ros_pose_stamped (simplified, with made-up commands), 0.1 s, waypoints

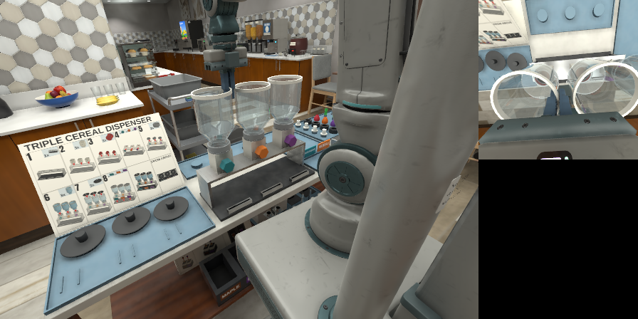R 441 76 350, 0 1 -100, 8 -100 -1, 5. Base. Camera -144 337 502, 78 -37 -50, -46 -88 -7
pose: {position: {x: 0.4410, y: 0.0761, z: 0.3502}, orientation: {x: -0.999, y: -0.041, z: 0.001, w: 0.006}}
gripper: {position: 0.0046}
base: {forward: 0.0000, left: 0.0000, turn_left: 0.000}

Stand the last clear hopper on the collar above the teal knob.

pose: {position: {x: 0.4406, y: 0.0758, z: 0.3431}, orientation: {x: -0.999, y: -0.049, z: 0.001, w: 0.004}}
gripper: {position: 0.0000}
base: {forward: 0.0003, left: 0.0000, turn_left: 0.000}
